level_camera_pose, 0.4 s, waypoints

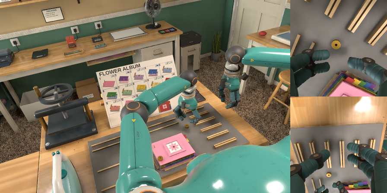R 311 610 745, -1 100 1, 34 1 -94, 30, tips 0 -24 145, 12 23 146, -12 23 147. L 132 688 725, 0 100 0, 76 0 -65, 27, tips 0 23 130, 12 -22 131, -12 -21 131. Base. Camera 1638, -6 59 81, 100 10 0
R578652436499600501534501406030t500500500i500500500m500500500 L533672431500600500576500435027t500500500i500500500m500500500 B500500500

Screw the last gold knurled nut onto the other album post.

L534675433499600501577501436027
